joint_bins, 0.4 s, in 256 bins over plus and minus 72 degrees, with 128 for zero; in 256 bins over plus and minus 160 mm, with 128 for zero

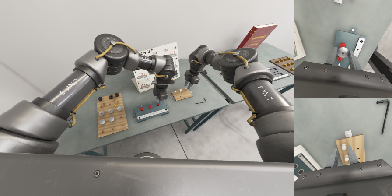R joints 89 14 -128 40 -62 27 14, 677 -308 57, 0 0 -100, -94 -33 0, 29. L joints 95 -15 -118 70 -64 14 106, 514 -70 83, 0 0 -100, -94 -33 0, 36. Torso joints 807. Base. Camera 123 2 643, 59 2 -81, 3 -100 0

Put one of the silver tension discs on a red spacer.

128 128 128 128 128 128 128 67 128 128 128 128 128 128 128 0 128 128 128 128
